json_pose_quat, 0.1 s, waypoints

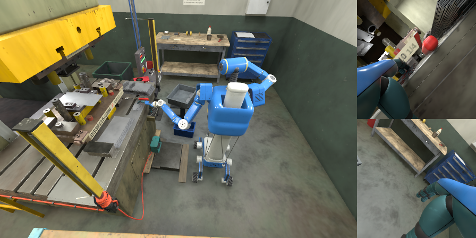R 562 -143 515, 0 0 -100, 100 0 0, 96, tips 15 -12 123, 21 106 124, 4 106 125. L 108 814 311, -2 60 -80, -11 -80 -59, 96, tips 16 36 106, 21 -130 107, 4 -131 108. Base. Camera -1070 326 1336, 71 7 -70, 11 -99 0
{"right": {"position": [0.562, -0.143, 0.515], "rotation": [0.000, -0.707, -0.707, 0.001], "gripper": 0.096, "thumb": [0.015, -0.012, 0.123], "index": [0.021, 0.106, 0.124], "middle": [0.004, 0.106, 0.125]}, "left": {"position": [0.108, 0.814, 0.311], "rotation": [0.314, -0.948, 0.049, 0.027], "gripper": 0.096, "thumb": [0.016, 0.036, 0.106], "index": [0.021, -0.130, 0.107], "middle": [0.004, -0.131, 0.108]}, "base": [0.000, 0.000, 0.000]}

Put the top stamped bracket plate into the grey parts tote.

{"right": {"position": [0.561, -0.143, 0.515]}, "left": {"position": [0.103, 0.814, 0.309], "rotation": [0.309, -0.949, 0.049, 0.025], "index": [0.021, -0.129, 0.108], "middle": [0.004, -0.128, 0.110]}}
